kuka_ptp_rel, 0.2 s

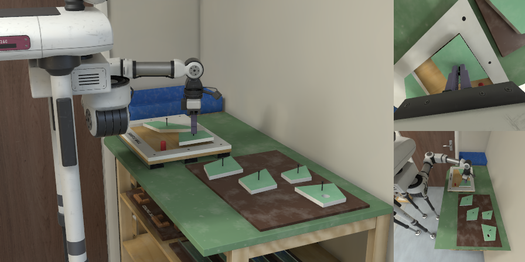R joints -97 99 88 109 82 89 5, 589 319 89, 0 1 -100, -29 -96 -1, 6. Torso joints 630. Base. Camera 22 -1574 729, 28 91 -31, 96 -29 -1

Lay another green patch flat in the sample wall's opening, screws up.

PTP_REL {A1 0.05, A2 -0.23, A3 0.37, A4 -0.12, A5 0.34, A6 -0.25, A7 0.11}
GRIP(0.5)
